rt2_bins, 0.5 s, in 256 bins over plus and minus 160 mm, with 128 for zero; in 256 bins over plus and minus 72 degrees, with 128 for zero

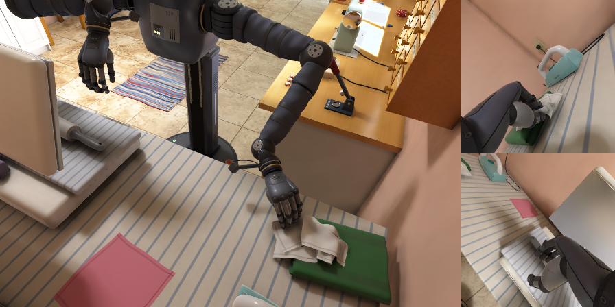R 450 21 232, 0 0 -100, 94 35 0, 40, tips 15 19 124, 21 74 125, 4 75 125, -13 75 122, -28 77 109. L 527 635 39, 42 54 -73, -65 -38 -66, 0, tips 15 -37 126, 21 -51 126, 4 -50 126, -13 -48 122, -27 -49 110. Camera 956 652 723, -63 -27 -73, -44 90 4

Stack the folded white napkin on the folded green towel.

0 128 128 128 128 128 128 149 128 128 128 128 128 128 128 128 128 128 128 128 128 128 128 130 99 127 128 128 128 255 128 128 128 128 128 128 128 128 128 128 128 128 128 128 128
